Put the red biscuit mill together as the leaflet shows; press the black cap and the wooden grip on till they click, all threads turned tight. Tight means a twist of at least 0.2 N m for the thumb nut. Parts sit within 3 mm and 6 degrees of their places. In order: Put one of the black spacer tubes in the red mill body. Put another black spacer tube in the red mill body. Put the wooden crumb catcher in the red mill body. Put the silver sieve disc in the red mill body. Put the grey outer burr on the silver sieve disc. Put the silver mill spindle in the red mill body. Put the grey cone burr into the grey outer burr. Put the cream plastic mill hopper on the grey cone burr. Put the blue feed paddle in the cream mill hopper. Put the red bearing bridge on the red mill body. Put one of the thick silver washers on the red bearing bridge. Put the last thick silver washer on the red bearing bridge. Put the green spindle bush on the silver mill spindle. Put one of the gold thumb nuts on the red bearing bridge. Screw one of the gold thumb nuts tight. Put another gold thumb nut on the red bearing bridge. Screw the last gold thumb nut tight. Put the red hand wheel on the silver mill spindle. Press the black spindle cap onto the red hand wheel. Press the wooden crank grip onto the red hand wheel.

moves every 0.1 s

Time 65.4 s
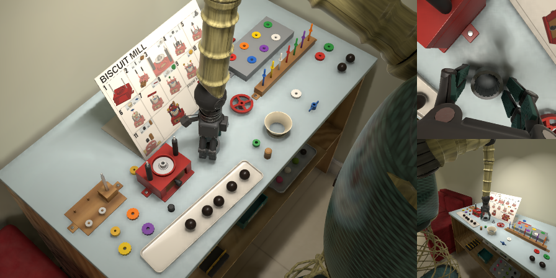C556 R510812454500600500516500599078e531634454

R501501497500500501460
R501501497500500501460
R501501497500499500460
R501502497500499500460e508513524
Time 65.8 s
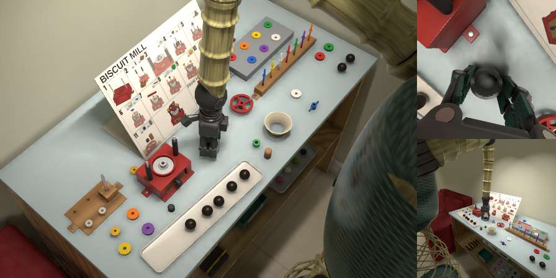C556 R510812454500600500516500599057e531634454

R501502498501500500490e507512521
R501502497501500500490e508513523
R501498497500500500490e511509525
R501490497e516503528
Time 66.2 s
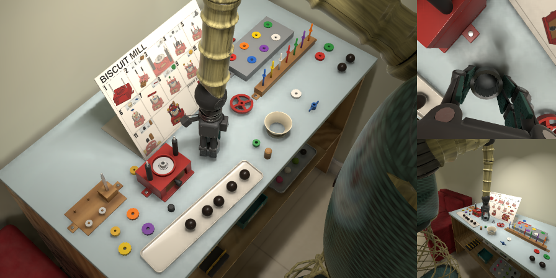C556 R510812454500600500516500599056e531634452

R501480497e523494533
R501470497e529488536
R499466496e532486537
R496467494500498500500
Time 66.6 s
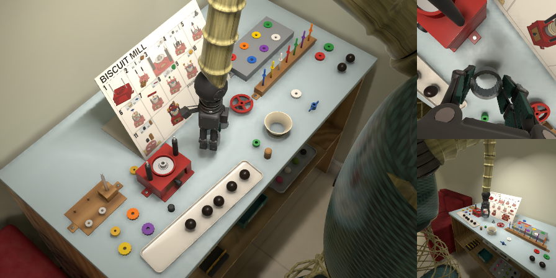C556 R509800453500600500516500599056e539624456

R491467492500496500500
R485466487500493500500
R480465483500491500500
R478466481500490500500
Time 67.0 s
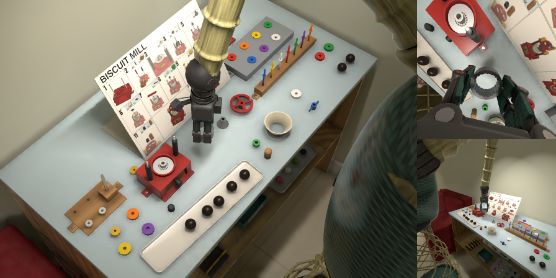C556 R503786449500600500507500600056e549614462

R477471481500490500500e513506521
R477478482500490500500e505511516
R476484481500489500500e499516514
R474488480500488500500e494520513
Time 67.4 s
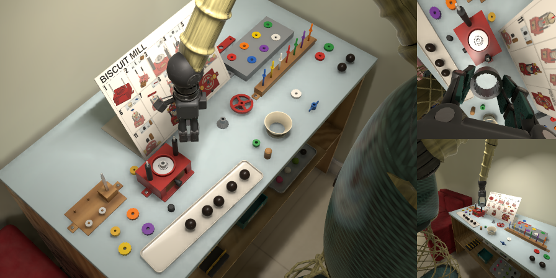C556 R493775442500600501491499600056e553612464

R472493478499488500500e488524510
R469498476499486501500e483528507
R470506476500486501500e479533505
R475515480501488501500
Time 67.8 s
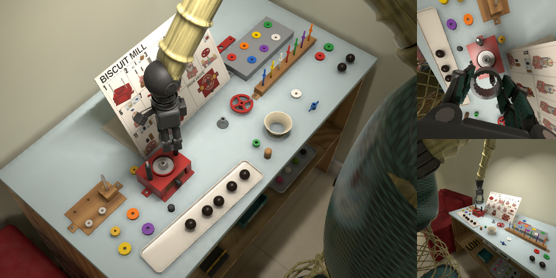C556 R480774433500600500471500596056e548618463

R484526486500492501500
R493536492
R499539497
R501536499e481538502
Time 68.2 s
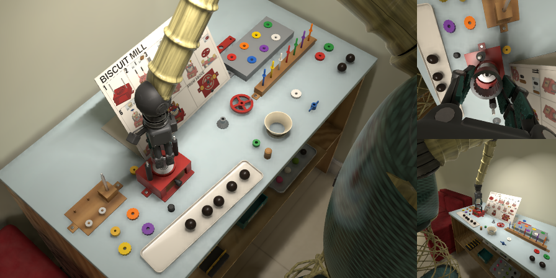C556 R476788429500600500464500593056e539629461

R501525499
R501510498
R502501498501500500500
hold
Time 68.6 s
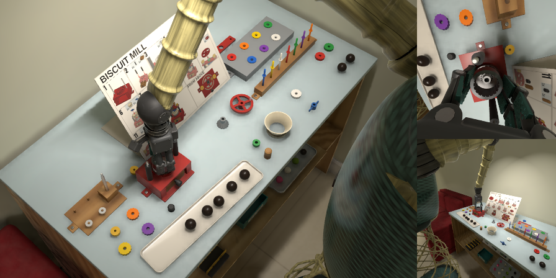C556 R476795429500600500464500593056e535633459

hold
hold
R500500499
hold
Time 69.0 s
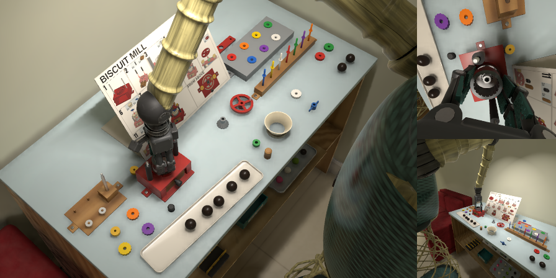C556 R476795429500600500464500593056e535633459

R500499499
hold
hold
hold
R501503498
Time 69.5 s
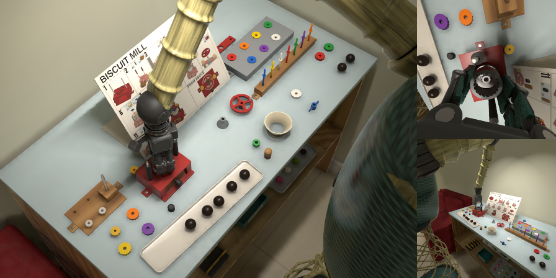C556 R476794430500600500464500593056e535633459

R501506498
R500507498
R500506498
R501506498
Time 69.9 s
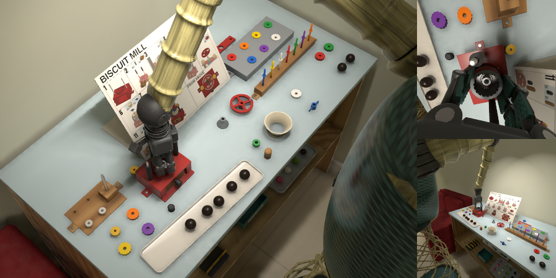C556 R476797430500600500464500593056e534635459

R501506498
hold
hold
R500503499500500500515
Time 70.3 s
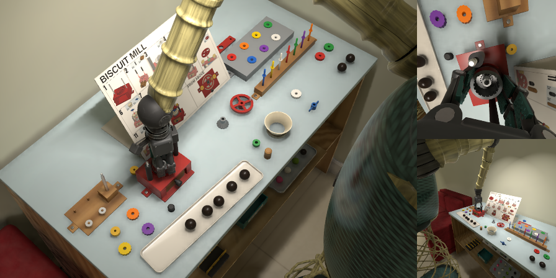C556 R476798429500600500464500593056e534636459

hold
hold
R501500498
R501493498
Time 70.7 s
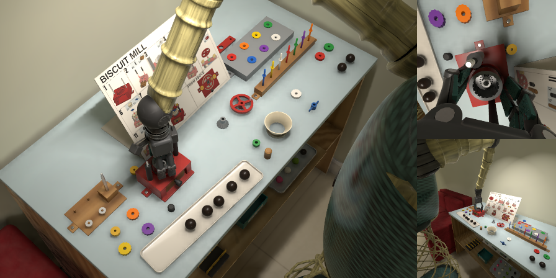C556 R476799430500600500464500593072e534637460

R501482498
R500469498
R500459498e516487513
R495458495500500500491
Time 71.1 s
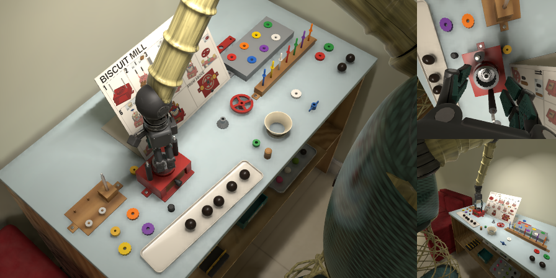C556 R476787430500600500464500593072e539628461

R484466491
R472479488500500500477
R463491484
R457498481500500500487e476533493
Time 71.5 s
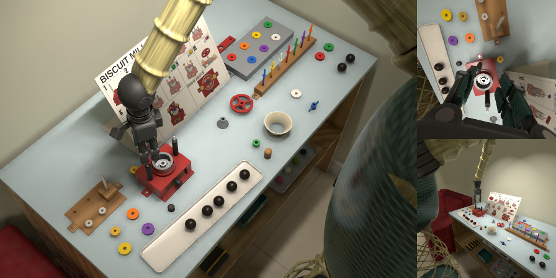C556 R465776425500600500464500593049e540627460

R454500479e472536488
R454502479500500500496
R456504480
R466508485
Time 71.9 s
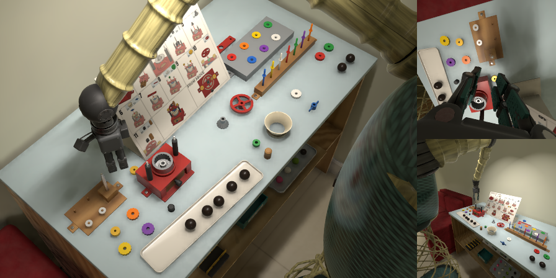C556 R445777417501600500465501594034e530637453

R480512491
R493511496
R499506498
hold
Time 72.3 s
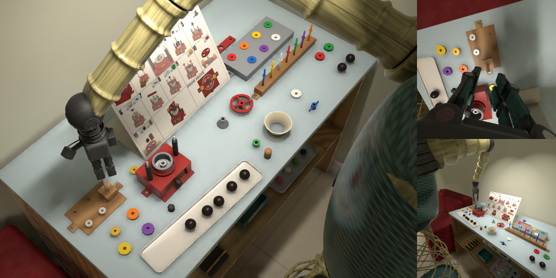C556 R439781415500600500465501594034e526642451

hold
hold
R502509499501500500494
R502517500
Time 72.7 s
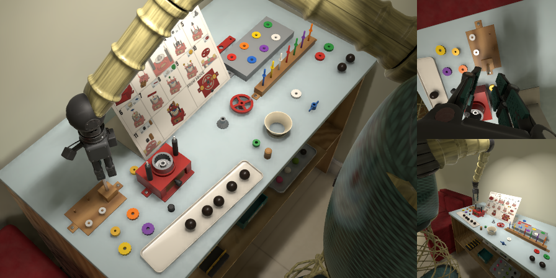C556 R440782415500600500465500594031e526643450

R502524499e490530500
R501525499e490531499
R501524499
R501521499
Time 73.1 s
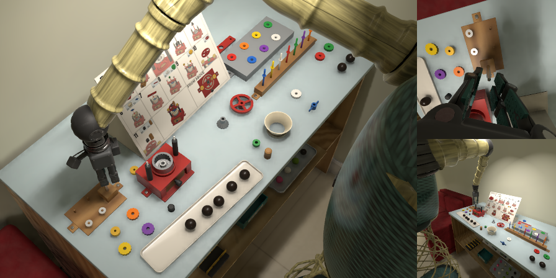C556 R440792415500600500465500594028e523650449

R500512498
hold
hold
hold
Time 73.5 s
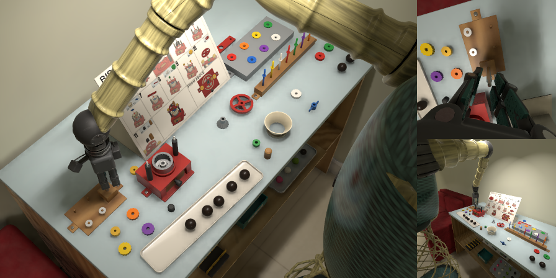C556 R440795415500600500465500594028e522652449

R501500499
hold
R501500500
hold
hold
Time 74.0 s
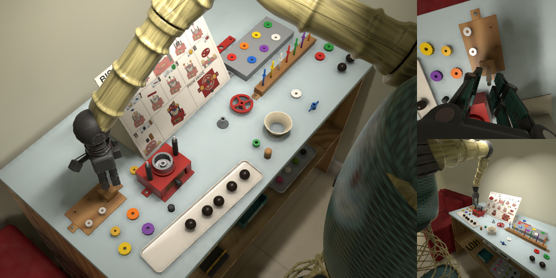C556 R440795415500600500465500594028e522652449

hold
R501500499500500500472
hold
hold
hold
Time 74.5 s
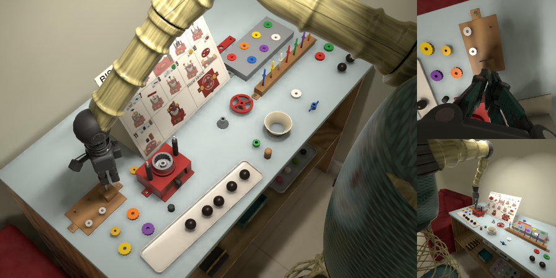C556 R440795415500600500465500594007e522652449

hold
hold
R500493498
R500480498
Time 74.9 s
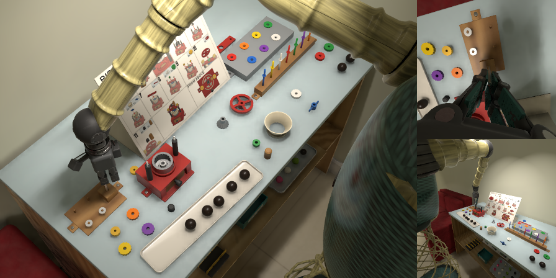C556 R440793415500600500465500594007e523651449

R503468499
R508460501e510485510
R517459506e514480513
R527463509e519478518
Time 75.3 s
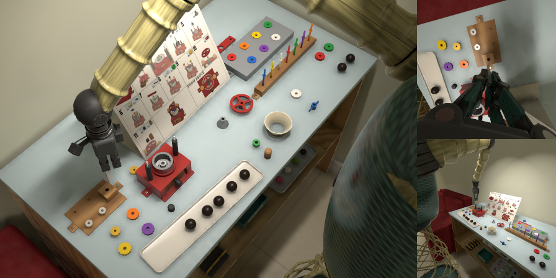C556 R443779417500600500465499594007e529638452

R535467512500500500500e523479522
R540469514e526479524
R542474516e526483524
R544482517e525487524
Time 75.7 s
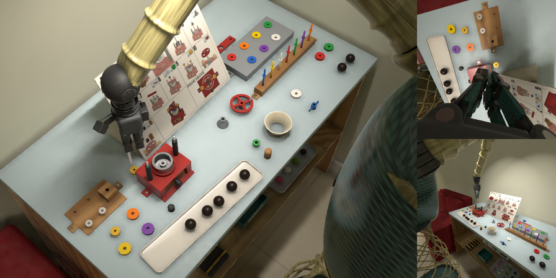C556 R462764424499600500464499593007e542622459

R542490515e521494523
R536497513e516499520
R528502510e509506516
R520506507e503511514
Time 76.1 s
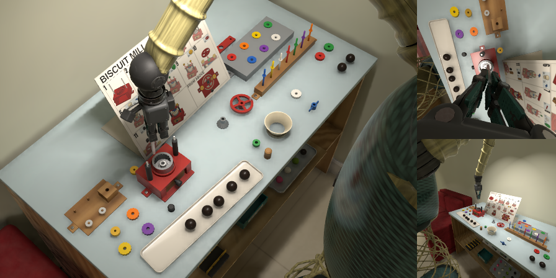C556 R475763430499600500464500593007e551614464

R514513503e495517510
R509523502e487524508
R506528501e483528506
R502526499
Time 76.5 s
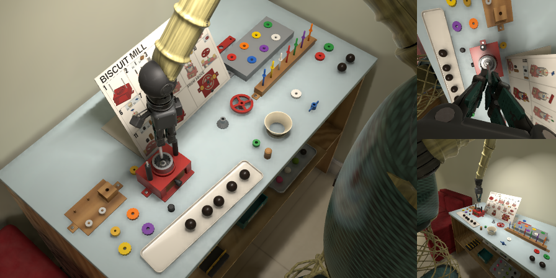C556 R479771431500600500465500593007e549617464

R501519498
hold
R501501498
hold
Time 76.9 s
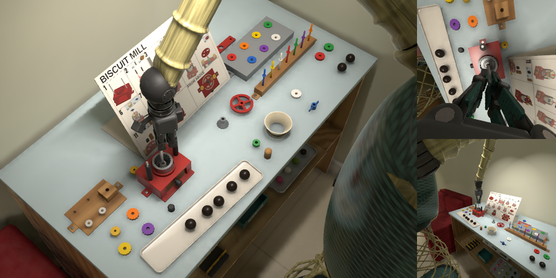C556 R480776431500600500465500594007e546620463

hold
hold
hold
R499500498
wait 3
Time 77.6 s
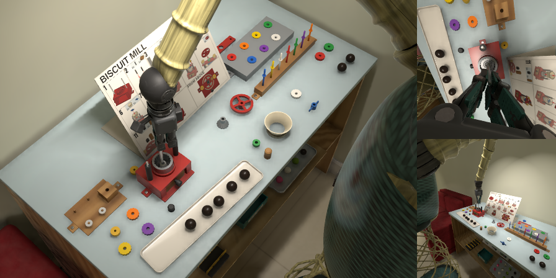C556 R479776431500600500465500593007e546620463

R501503498
R501506498
R501509498
R500509498
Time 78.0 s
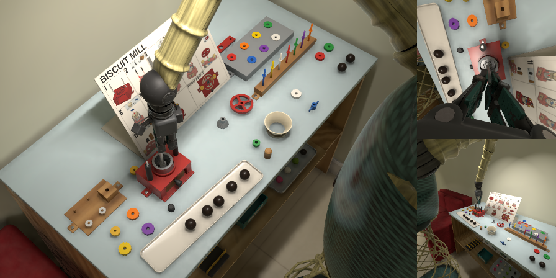C556 R479778431500600500465500593007e545621463

R500511498
R501512498
R501509498
hold
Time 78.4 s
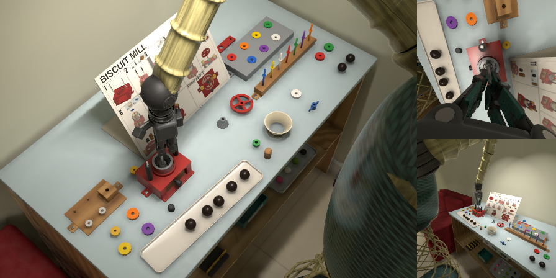C556 R479782431500600500464500593007e543624463

hold
R501502499500500500517
hold
hold
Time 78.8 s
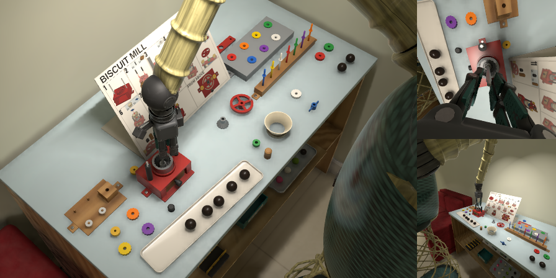C556 R479783431499600500464500593024e543624463

hold
R500494497
R500483498
R501471500e512497512
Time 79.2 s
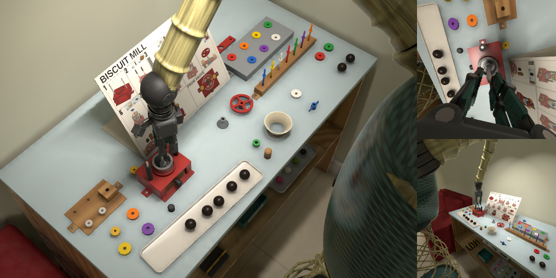C556 R479778431500600500465500594024e545622463

R503463501e517491514
R510470507500498500507e519497520
R519491518500496500500e517507526
R526512529500495499514e514518531
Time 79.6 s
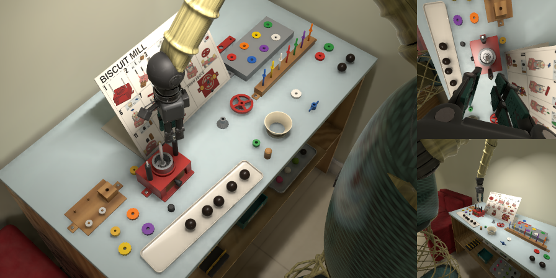C556 R484768435499600500462499592031e554614468

R530523534500494499500e511524532
R531527535500494500507
R532528533501494500500
R532528533501494500505
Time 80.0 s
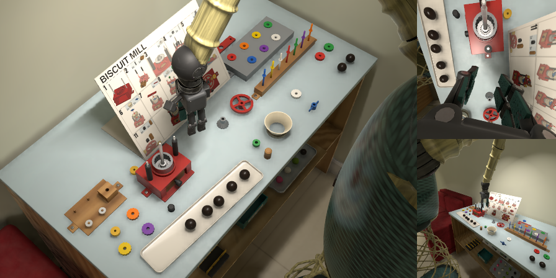C556 R498780453500600500453500588048e560619478

R532529534501494500500
R532530534501495500500e511529528
R532530533500495500500e511530527
R530528531500494500500
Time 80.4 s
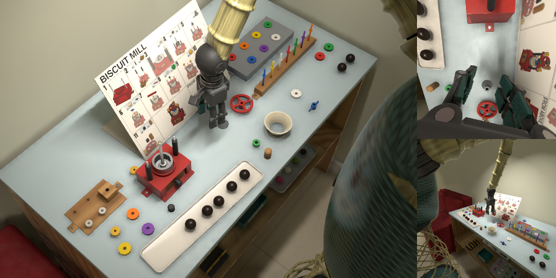C556 R512793468500600499446501584051e566626488

R526526528501494500500
R520525521501496500500
R513523512
R505516503
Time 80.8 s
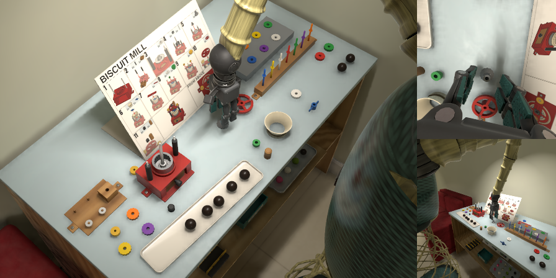C556 R519802476500600499442501581051e569634494

R501508499
hold
hold
hold
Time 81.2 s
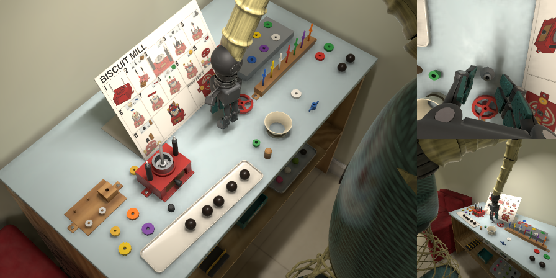C556 R520804477499600500442500581051e567635493

hold
hold
hold
hold
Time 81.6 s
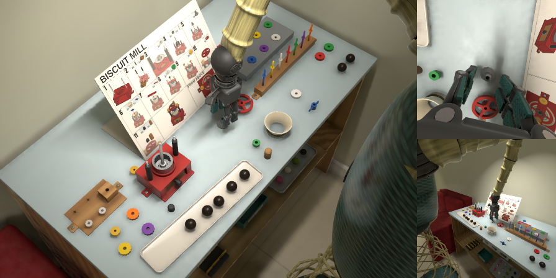C556 R520804477500600500442500581051e566636493

hold
hold
hold
hold
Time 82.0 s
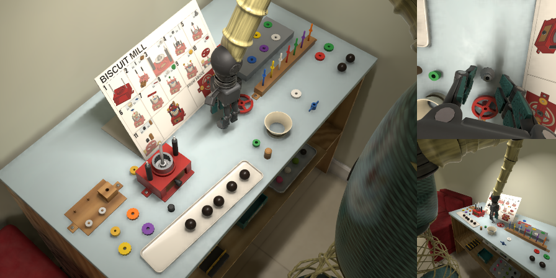C556 R520804477499600500442500581051e564637492

hold
hold
hold
hold
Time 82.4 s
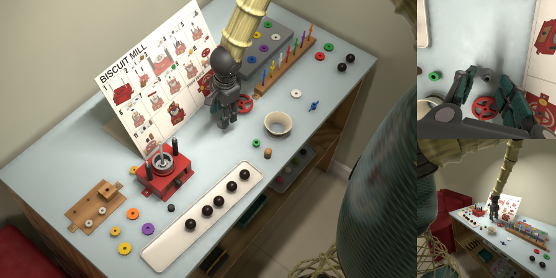C556 R519804476500600500442500581051e564637492

hold
hold
hold
hold
